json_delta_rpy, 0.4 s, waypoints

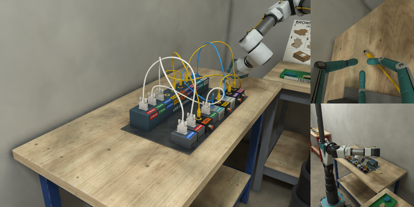R 507 -339 71, 61 -55 -57, -43 38 -82, 25, tips 0 -19 200, 16 10 199, -17 10 199. Base. Camera 31 1012 532, 52 -75 -41, -82 -57 0

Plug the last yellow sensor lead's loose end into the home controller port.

{"arm": {"position": {"x": 31.7, "y": -45.0, "z": -52.1}, "rotation": {"roll": 0.0, "pitch": 0.1, "yaw": 0.4}, "thumb": {"thumb_x": 0.0, "thumb_y": -0.2, "thumb_z": -0.6}, "index": {"index_x": -0.5, "index_y": 0.0, "index_z": 0.4}, "middle": {"middle_x": 0.7, "middle_y": 0.1, "middle_z": -0.2}}, "base": {"forward": -0.1, "left": 0.0, "turn_left": 0.0}}
